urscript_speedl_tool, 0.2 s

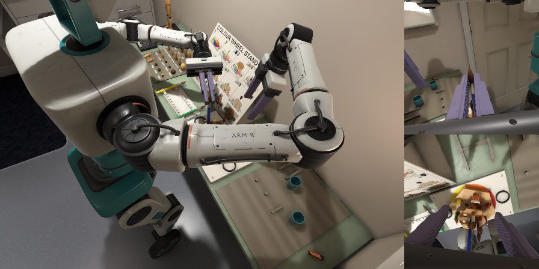R 178 550 517, -26 97 0, -1 0 -100, 90. L 36 522 512, 13 21 -97, -99 0 -13, 10. Base. Camera 787, 2 82 58, 100 -2 0

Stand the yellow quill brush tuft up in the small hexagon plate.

speedl(in_tool([0.000, 0.000, 0.000, 0.00, 0.00, 0.00]), a=5) # right
rq_move(75) # right
speedl(in_tool([-0.038, 0.003, 0.011, 0.00, 0.00, 0.00]), a=5) # left
rq_move(254) # left
set_base([0.000, 0.000, 0.00])
